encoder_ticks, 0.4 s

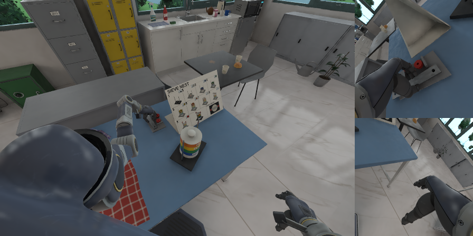R joints 60 -19 -28 126 13 -79 -35, 352 -266 902, 0 1 -100, 100 0 0, 96, tips 15 -12 123, 21 102 125, 4 107 125, -12 107 122, -28 105 102. L joints 45 45 0 39 36 -74 -80, 524 501 821, 0 0 -100, -89 45 0, 21, tips 15 -28 124, 23 -64 125, 7 -64 124, -10 -41 57, -21 -40 52. Torso joints 651. Base. Head 30 48. Camera 100 40 1511, 58 33 -75, 50 -87 0
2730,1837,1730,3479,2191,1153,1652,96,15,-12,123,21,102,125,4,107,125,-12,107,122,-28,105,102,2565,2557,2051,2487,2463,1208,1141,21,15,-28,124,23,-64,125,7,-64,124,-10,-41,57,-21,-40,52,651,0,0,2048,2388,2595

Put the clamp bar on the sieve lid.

2730,1836,1730,3479,2192,1153,1652,96,15,-12,123,21,106,123,4,107,125,-12,107,122,-28,105,101,2564,2554,2050,2505,2462,1194,1152,0,18,-59,112,22,-48,120,5,-50,119,-10,-43,56,-21,-41,51,651,0,0,2048,2388,2595
